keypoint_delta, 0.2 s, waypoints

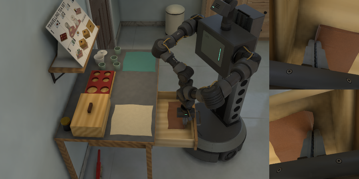R 258 1417 1344, 0 100 0, 100 0 -10, 2. L 244 1417 1185, 0 100 1, -100 0 9, 2. Base. Camera 2083, -4 68 73, 100 6 0

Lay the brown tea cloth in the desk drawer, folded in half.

R500500500482501502518501498 L500500500481500502517500498 B500500500
